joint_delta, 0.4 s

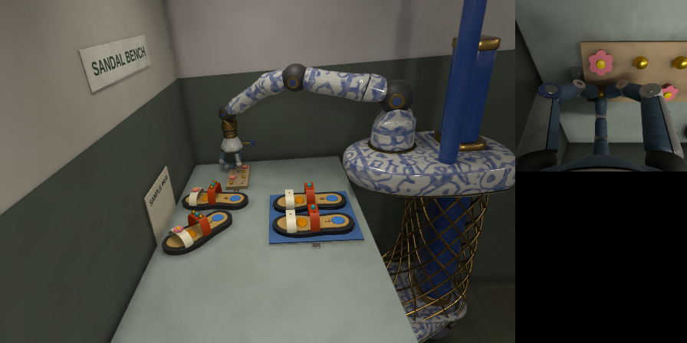R joints 14 72 -10 51 11 58 -83, 653 -202 16, 0 0 -100, 51 86 0, 9, tips 0 -13 132, 10 6 132, -10 6 132. Torso joints 571. Base. Camera 447 1107 638, 7 -89 -44, -100 -4 -9

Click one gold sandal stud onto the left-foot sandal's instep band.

R497482500514498504501491t500504498i493496495m507496495 B500500500
